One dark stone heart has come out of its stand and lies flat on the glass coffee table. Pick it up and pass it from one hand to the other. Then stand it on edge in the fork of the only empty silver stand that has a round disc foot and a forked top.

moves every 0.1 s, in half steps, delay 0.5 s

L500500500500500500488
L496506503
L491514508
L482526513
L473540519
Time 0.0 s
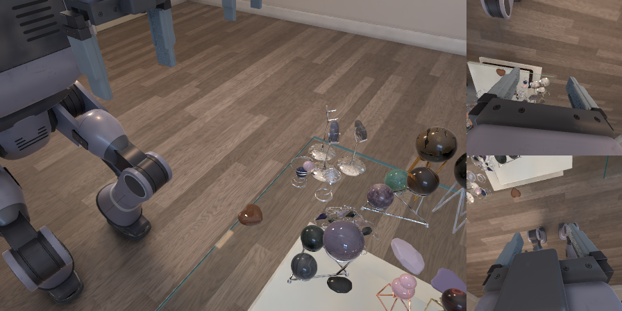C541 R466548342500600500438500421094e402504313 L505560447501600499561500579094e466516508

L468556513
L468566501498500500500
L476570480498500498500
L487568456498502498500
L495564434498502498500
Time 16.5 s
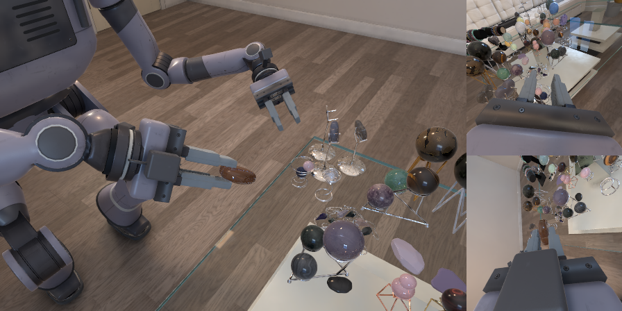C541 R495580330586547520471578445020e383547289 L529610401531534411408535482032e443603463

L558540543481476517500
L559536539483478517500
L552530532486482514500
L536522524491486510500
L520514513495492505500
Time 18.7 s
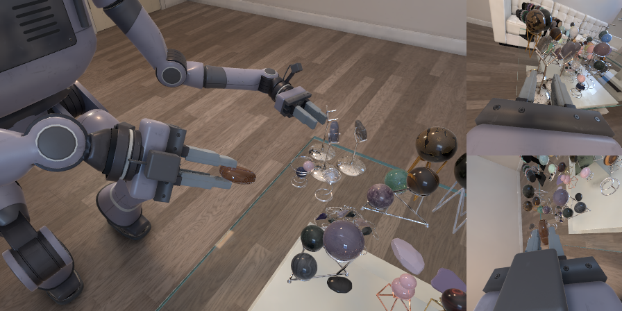C541 R495580330586547520471578445020e383547289 L554629426559519422422491439032e453599459

L502500498
hold
L500498500500500500469
hold
hold
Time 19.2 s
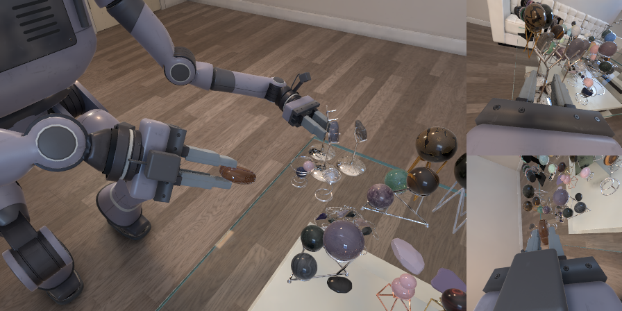C541 R495580330586547520471578445020e383547289 L559633420559518421421491439032e460596455

hold
hold
hold
hold
hold
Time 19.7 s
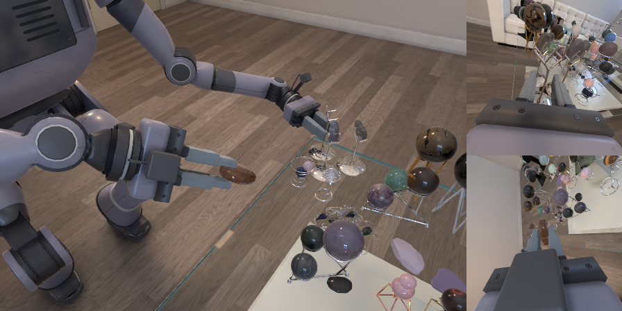C541 R495580330586547520471578445020e383547289 L559633419559518421421491439032e460596455

hold
hold
L500502502
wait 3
R500500502501502504500 L496496503
R501502508503506508500 L490490504
R500504514508510513500 L478480512
R501508520513516520500 L461476521500502500500
R502508522514518524500 L437478527498504500500
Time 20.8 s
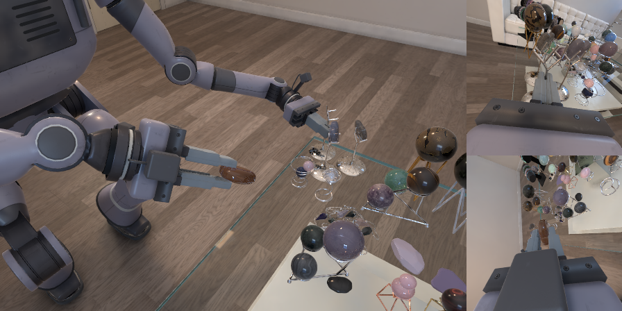C541 R495580330586547520471578445020e383547289 L559633419559518421421491439003e461596455

R502510524514520524500 L423482525498506498500
R502510524516520524500 L419488501498506498500
R500512526516520524500 L422490468498508500500
R500510524516520524500 L427492437500508500500
R500510524516520524500 L430494420500506498500
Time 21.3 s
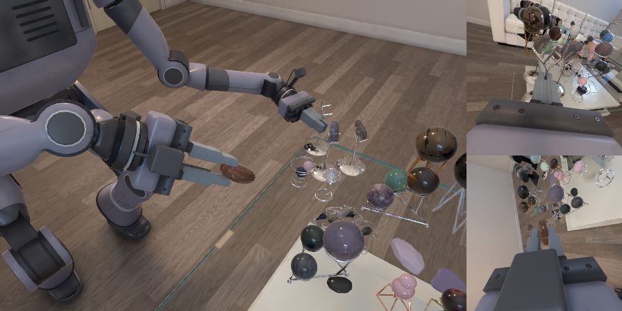C541 R495581333582554517459578452020e386546291 L554630423559519422421491439003e453599457

R500510524514520524500 L431494414498506498500
R502510526514520524500 L433496414498506500500
R502508526516520524500 L433496414500506500500e446502491
R500508526516520524500 L431496414500506500500e452498514
R498508527516520524500 L429496414498508500500e458496517
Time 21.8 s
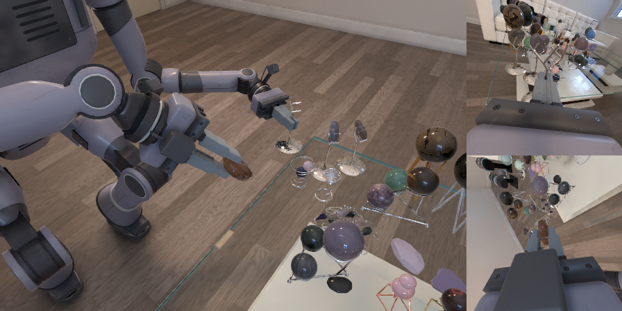C541 R496584339571570511434571474020e395545297 L534626419554519418418491443003e433606458

R498510527516520524500 L429496414498508500500e469496521
R500510526516520526500 L429496412500506500500e472496515
R500508526514520524500 L431496416500506500500e476498504
R498506527514518522500 L434496420498506500500e484498499
R498506525513516520500 L439496427498506500500e492498503
